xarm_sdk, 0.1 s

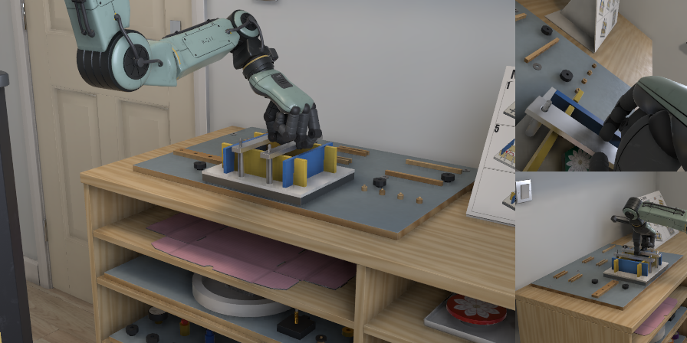R 557 -23 92, 0 0 -100, 15 -99 0, 8, tips 22 37 129, 24 73 131, 8 54 76, -13 52 68. Base. Camera -442 -1012 495, 64 70 -31, 74 -68 0
arm.set_servo_cartesian([557.1, -23.3, 92.2, 179.8, -0.2, 8.6])
arm.set_gripper_position(56)
arm.move_thumb(22.4, 36.6, 128.6)
arm.move_index(24.0, 72.8, 131.1)
arm.move_middle(8.1, 53.7, 75.8)
arm.move_ring(-13.4, 51.8, 67.7)
base.move(0.0, 0.0, 0.0)

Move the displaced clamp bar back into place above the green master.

arm.set_servo_cartesian([556.9, -23.3, 92.1, 179.8, -0.2, 8.6])
arm.set_gripper_position(71)
arm.move_thumb(22.1, 36.0, 128.5)
arm.move_index(23.8, 73.7, 130.9)
arm.move_middle(8.1, 53.0, 76.4)
arm.move_ring(-13.3, 51.2, 68.0)
base.move(0.1, 0.0, 0.0)
